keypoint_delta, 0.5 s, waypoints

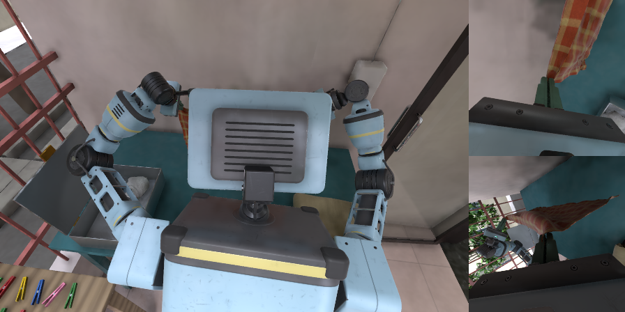R 239 529 681, -78 61 11, 61 79 -8, 2. L -200 528 738, 9 76 64, -11 65 -75, 2. Base. Camera 1569, 1 74 68, 100 -2 0

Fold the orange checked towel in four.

R500500500503503500497496500 L500500500500497503499503497 B500500500
